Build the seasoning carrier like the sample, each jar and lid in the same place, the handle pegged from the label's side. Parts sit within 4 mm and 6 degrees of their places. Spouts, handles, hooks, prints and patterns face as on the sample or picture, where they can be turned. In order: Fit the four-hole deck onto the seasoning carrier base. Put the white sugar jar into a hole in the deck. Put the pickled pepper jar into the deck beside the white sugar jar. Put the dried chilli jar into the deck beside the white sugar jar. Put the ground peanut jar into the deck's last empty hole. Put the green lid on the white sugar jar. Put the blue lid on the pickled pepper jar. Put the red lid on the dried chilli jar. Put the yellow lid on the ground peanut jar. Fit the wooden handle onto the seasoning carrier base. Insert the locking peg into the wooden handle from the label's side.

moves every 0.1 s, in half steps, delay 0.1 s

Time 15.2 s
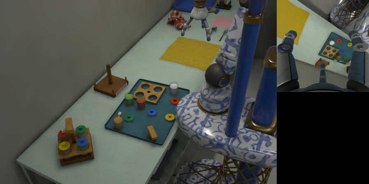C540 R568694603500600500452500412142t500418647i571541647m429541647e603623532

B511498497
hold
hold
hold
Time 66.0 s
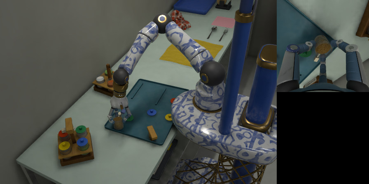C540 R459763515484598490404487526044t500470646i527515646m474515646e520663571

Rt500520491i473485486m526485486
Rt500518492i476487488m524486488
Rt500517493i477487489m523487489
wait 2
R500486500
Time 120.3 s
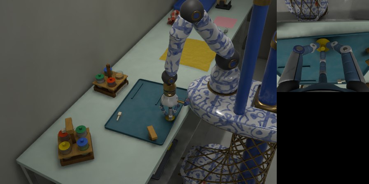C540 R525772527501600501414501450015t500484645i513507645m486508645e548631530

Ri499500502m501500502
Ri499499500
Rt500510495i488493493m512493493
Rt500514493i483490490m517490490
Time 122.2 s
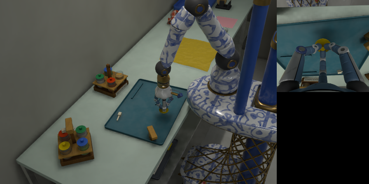C540 R514761536500600500413500451008t500488646i510506646m489506646e553627540

R438472577i489494494m511494494
R438474577t500508496m510494494
R438474577501502503500i490494494
R437474578
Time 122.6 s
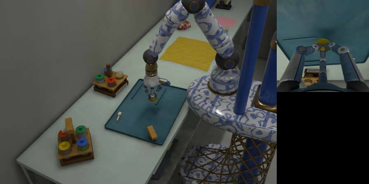C540 R503756551500600500413500451009t500488646i510506646m489506646e551628546

R437476578i490495495m510495495
R438478577
R438478577502502501500
R437478578t500507497m509495495
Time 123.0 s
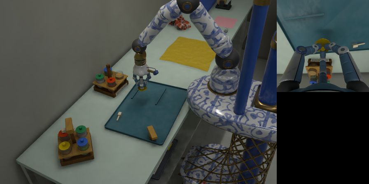C540 R487750570499600500413500452009t500488646i510506646m489507646e545633555

R437480578i491495495
R437482578
R435484578500502500500
R436486576t500506497m508495496e458552531
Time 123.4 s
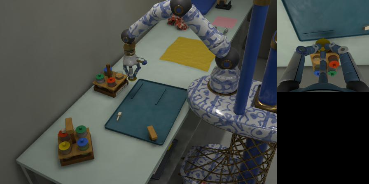C540 R473745588500600501412500452009t500488646i510506646m489507646e537642564

R435488573i492495495
R442492561
R452498548i492496496m508496496
R465506525
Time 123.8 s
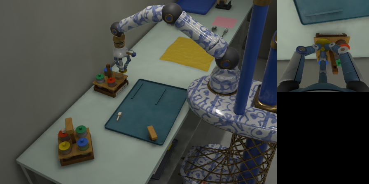C540 R460743603500600500412501453009t500487646i510506646m488507646e529655571

R477514506
R489514499
R496512498500500500500
R501508498
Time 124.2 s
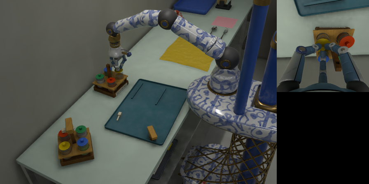C540 R456746605500600501412500453009t500488646i510506646m489507646e526659571

hold
hold
hold
R500508500
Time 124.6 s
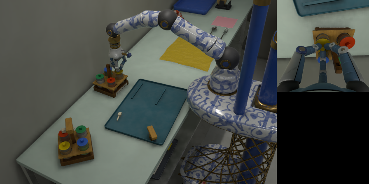C540 R456747605500600500412500453009t500488646i510506646m489507646e526659571

R500514500
R500516500
R502514501
R502510501
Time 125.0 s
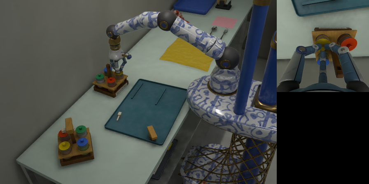C540 R456750605500600500412500453009t500488646i510506646m489507646e526660572

R500506500
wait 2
R500502500t500503499i496497498m504498498
R500500500t500501500i499500500m500500501
R500498500t500499500i501501500m499500500
R500498500t500498500i501501500m499501500
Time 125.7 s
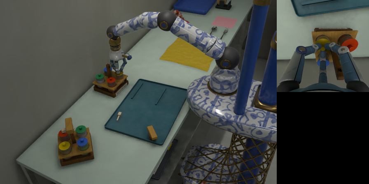C540 R456750605500600500412500453012t500486647i512507646m487508647e526660572

R500498500t500498499i502501499m498501499
R500496500t500497500i502501500m498501500
R500494500t500492500i508504500m493504500
Rt500492500
Rt500494500m495503500
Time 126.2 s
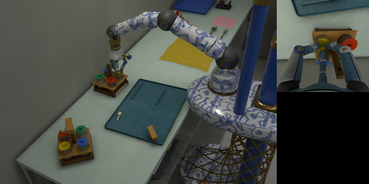C540 R456750605500600500412500453019t500482646i515509646m485509646e526660572

hold
hold
Ri501501500
R500498500t500497500i503502500m497502500
R500486500t500491500i508505500m492504500
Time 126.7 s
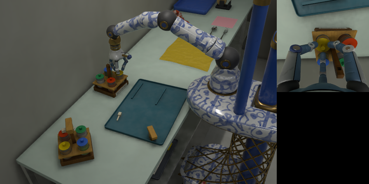C540 R456750605500600500412500453032t500476646i521512646m479512646e526660572

R501474503t500486500i512507500m488507500
R508474502t500486500i513507500m487507500
R516482494
R523486471500498500500
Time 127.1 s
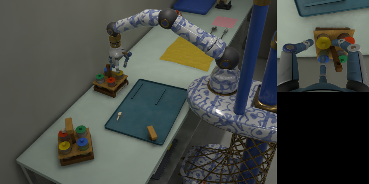C540 R458745604500600500412500453063t500460646i534520646m466520646e528656571

R531490446499494502500
R538492423501484503500
R540496408501474503500
R540500399498468504500
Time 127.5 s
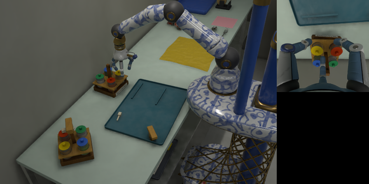C540 R465743589498600501418499443067t500459646i536521646m464521646e535644563

R540502399498466504500
R538502403498464504500
R536504404498462504500
R534506408501462503500
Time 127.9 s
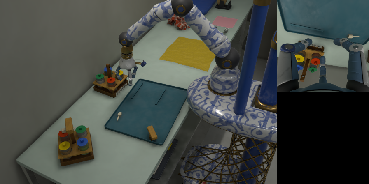C540 R473744569494600500434496425067t500459646i536521646m464521646e541636558

R535506410501464503500
R535506410500464504500
R532506411500464504500
R532508411500464504500
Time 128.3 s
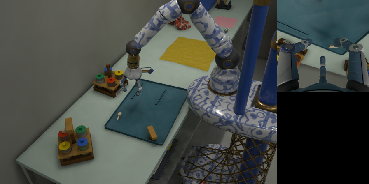C540 R481746546491600499461495408067t500459646i536521646m464521646e548630550

R531508413502464505500
R534508412502464505500
R535510410503464504500
R533512409503464504500
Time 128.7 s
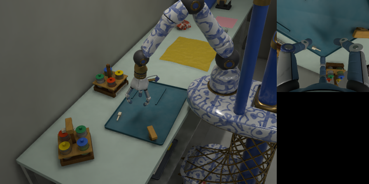C540 R488748527488599498488496401067t500459646i536521646m464521646e551628543

R534512408502464505500
R538514405502464505500
R538516405502466505500e505502449
R533518418503472504500e504506451
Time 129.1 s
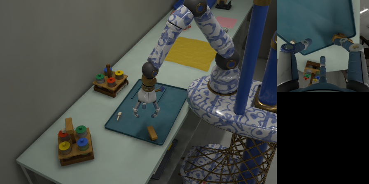C540 R495751508485599496512498401067t500459646i536521646m464521646e552628537

R529518436503478504500e501508462
R521518461501484503500
R514518485500490500500
R505518498500494500500
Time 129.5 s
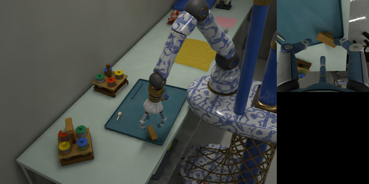C540 R500755496483598496527501404067t500459646i536521646m464521646e552629528

R501516503
R501510503
hold
hold
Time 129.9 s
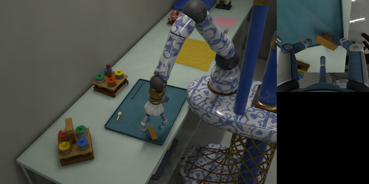C540 R500758496483598495529501404067t500459646i536521646m464521646e551630527

R500500500
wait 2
R499512502
R498524499
R498530499
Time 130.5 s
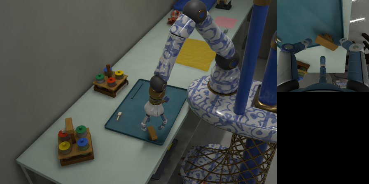C540 R500760496483598495529501404067t500459646i536521646m464521646e549632525

R500530500
R500526500
R500520500
R500512500
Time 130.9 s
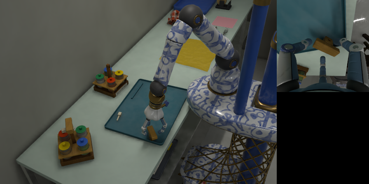C540 R500765496483599495529500404067t500459646i536521646m464521646e546634523

hold
hold
hold
Rt500507500i492496501m508495501
hold
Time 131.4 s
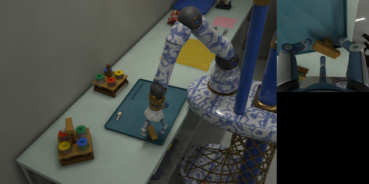C540 R500767496483598495529500404063t500460646i534520646m465520647e545635522

Rt500506500i492495501m509495501
Ri491495500m510495500
Ri491495499m509495499
hold
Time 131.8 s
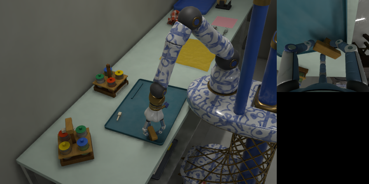C540 R500767496483598495529501404044t500466646i525514647m476514647e545635522

hold
Ri496498499m503498499
Ri494497499m505498499
Ri493496499m506498498
Ri492496499m508498498
Rt500501501i491496498m509498498
